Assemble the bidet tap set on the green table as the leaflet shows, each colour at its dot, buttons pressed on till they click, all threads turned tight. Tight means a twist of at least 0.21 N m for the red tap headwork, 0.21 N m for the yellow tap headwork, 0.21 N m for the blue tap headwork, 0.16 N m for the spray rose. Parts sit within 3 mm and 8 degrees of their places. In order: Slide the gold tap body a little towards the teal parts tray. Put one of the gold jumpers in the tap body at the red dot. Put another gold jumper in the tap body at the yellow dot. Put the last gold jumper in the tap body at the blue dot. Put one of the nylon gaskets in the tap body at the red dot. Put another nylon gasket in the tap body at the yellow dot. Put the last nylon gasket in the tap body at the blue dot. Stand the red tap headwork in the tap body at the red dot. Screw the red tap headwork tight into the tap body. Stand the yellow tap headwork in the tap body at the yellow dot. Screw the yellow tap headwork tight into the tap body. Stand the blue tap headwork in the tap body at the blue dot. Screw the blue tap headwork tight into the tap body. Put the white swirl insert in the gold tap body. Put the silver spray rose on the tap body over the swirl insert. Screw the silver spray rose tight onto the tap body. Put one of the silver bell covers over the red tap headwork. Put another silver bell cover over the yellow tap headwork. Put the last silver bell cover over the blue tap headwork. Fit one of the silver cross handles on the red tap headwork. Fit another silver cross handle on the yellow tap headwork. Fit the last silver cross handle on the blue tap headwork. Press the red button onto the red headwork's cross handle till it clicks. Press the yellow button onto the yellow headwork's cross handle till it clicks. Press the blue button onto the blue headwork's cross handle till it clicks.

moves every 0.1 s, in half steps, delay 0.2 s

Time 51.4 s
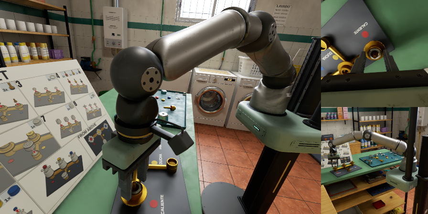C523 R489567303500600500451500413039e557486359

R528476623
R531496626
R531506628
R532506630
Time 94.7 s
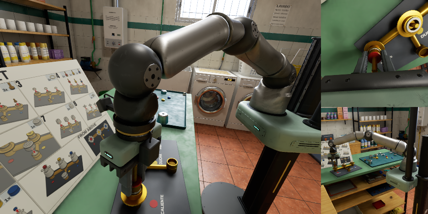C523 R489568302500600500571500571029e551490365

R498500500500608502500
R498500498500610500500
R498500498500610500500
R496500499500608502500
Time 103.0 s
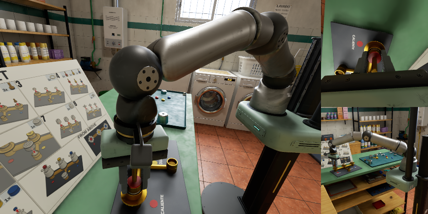C523 R489568302501600500404501474029e560489353

R498500498500550500500
R496500499500542500500
R496500499500524502500
hold
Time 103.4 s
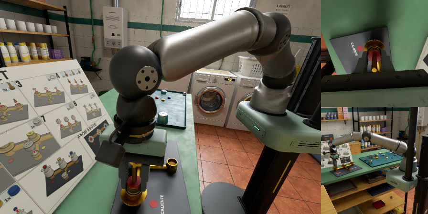C523 R489568303501600500401501515029e562489352

hold
R500500500500500500500
hold
hold
hold
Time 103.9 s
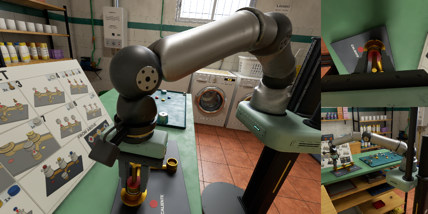C523 R489568303500600500402500518029e562489351

R498500500500500500514
hold
hold
hold
hold
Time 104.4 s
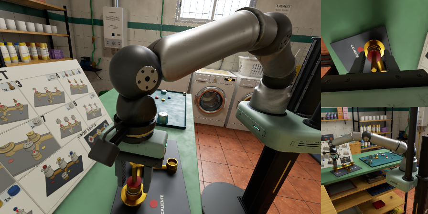C523 R489568303500600500402500518043e562489351

hold
R500472500
R500444508502494500503
R498448551505474495500
R499472596508454490500
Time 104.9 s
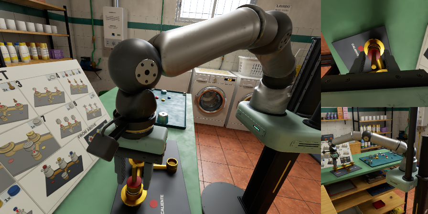C523 R489564303500600501402500518044e562488352

R497490621507446486500
R500498626507446484500
R499502629507444482500
R498502627507442482500
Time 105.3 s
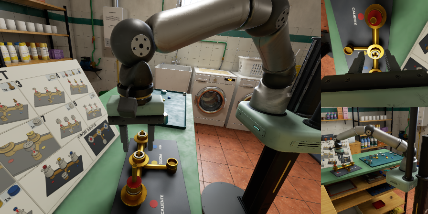C523 R488559324507600507402508484046e561477359

R500504626504440481500
R500504626504440479500
R499502629501438475500
R498502627501436473500
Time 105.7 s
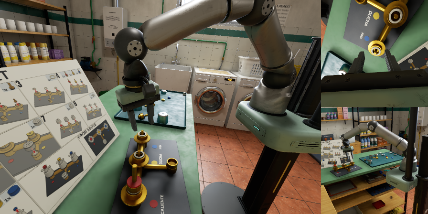C523 R488560356516597517424523439046e557468374

R501502628499436472500
R500502626499438472500
R498502627496440470500
R498502627494440469500
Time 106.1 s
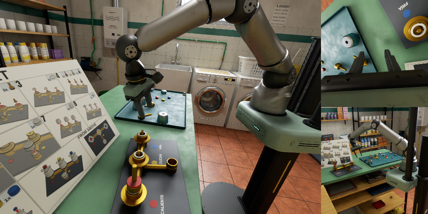C523 R488560381525594525461533414046e554467384

R499502629493442467500
R501502628493444467500
R498504625491446467500
R499506620489450467500
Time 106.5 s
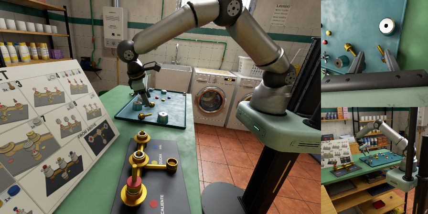C523 R488561413534587535517531406046e548469400

R500514602489452467500
R501524577489454467500
R501528547489456467500
R501528524490460469500
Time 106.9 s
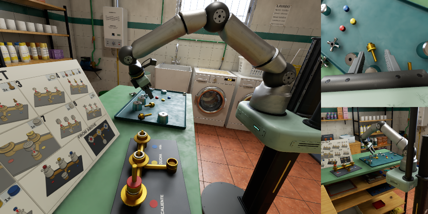C523 R487563434541582541552516416046e545473409

R499518506494476481500
R500506500
hold
R500498500500500500500
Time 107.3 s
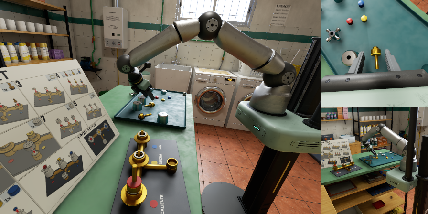C523 R487568438545576546572500430046e541480412

hold
hold
R505520503
R511540504
R514546507
